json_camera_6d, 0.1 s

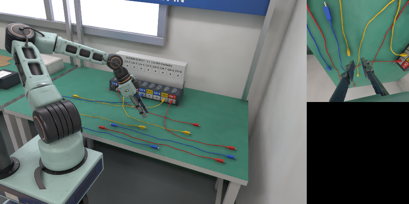R -45 47 1101, 44 79 42, 8 -50 86, 26. Base. Camera 674, 6 -86 -50
{"arm": {"position": [-0.045, 0.047, 1.101], "rotation": [-0.892, 0.348, 0.288, 0.081, -0.504, 0.860], "gripper": 0.026}, "base": [0.000, 0.000, 0.000]}

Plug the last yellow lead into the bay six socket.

{"arm": {"position": [-0.059, 0.060, 1.086], "rotation": [-0.874, 0.288, 0.392, 0.219, -0.486, 0.846], "gripper": 0.026}, "base": [0.000, 0.000, 0.000]}
